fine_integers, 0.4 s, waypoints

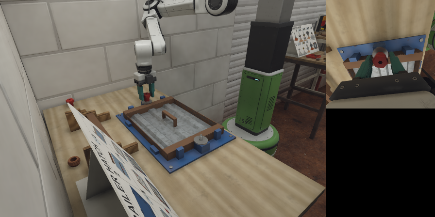R 673 -112 76, 0 -1 -100, -100 -3 0, 49. Base. Camera 1095 696 493, -47 -74 -48, -83 55 -4
67322,-11246,7587,22542,-21796,32,4928,0,0,0

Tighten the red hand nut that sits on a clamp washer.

67370,-11271,7601,29550,-10526,62,4928,-8,-2,0
